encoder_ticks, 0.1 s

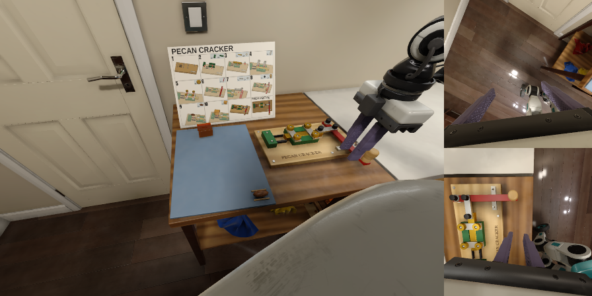R joints 85 113 -70 124 -80 101 -50, 236 -492 119, 0 -1 -100, -88 47 0, 29. L joints 145 73 -122 118 113 -102 62, 347 349 191, 0 0 -100, 33 -94 0, 128. Torso joints 325. Base. Head -29 46. Camera 140 -40 445, 61 -34 -72, -49 -87 0
3012,3337,1250,3463,1135,3201,1484,29,3701,2882,654,3389,3328,890,2754,128,325,0,0,2048,1712,2570

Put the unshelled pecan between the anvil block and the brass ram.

3030,3283,1249,3533,1154,3202,1592,29,3700,2884,654,3390,3327,891,2754,128,326,0,0,2048,1713,2570
